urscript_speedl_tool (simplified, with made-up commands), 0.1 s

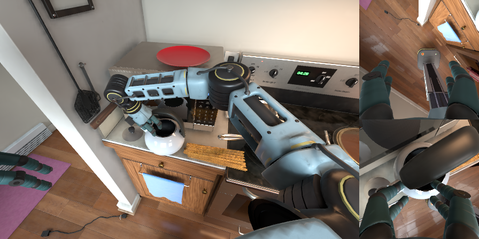R -115 447 414, 29 94 19, 76 -10 -64, 46, tips 19 -32 131, 19 30 131, -19 30 131, -19 -30 131. L -320 281 96, 0 100 0, 87 0 50, 112, tips 19 66 131, 19 -66 131, -19 -66 131, -19 66 131. Camera 579, 0 70 72, 100 0 0

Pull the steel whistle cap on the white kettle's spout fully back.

right: speedl(in_tool([0.002, -0.014, -0.047, 0.00, 0.00, 0.00]), a=5)
right: rq_move(154)
right: set_thumb([0.000, 0.000, 0.000])
right: set_index([0.000, 0.000, 0.000])
right: set_middle([0.000, 0.000, 0.000])
right: set_ring([0.000, 0.000, 0.000])
left: speedl(in_tool([0.000, 0.000, 0.000, 0.00, 0.00, 0.00]), a=5)
left: rq_move(0)
left: set_thumb([0.000, 0.000, 0.000])
left: set_index([0.000, 0.000, 0.000])
left: set_middle([0.000, 0.000, 0.000])
left: set_ring([0.000, 0.000, 0.000])
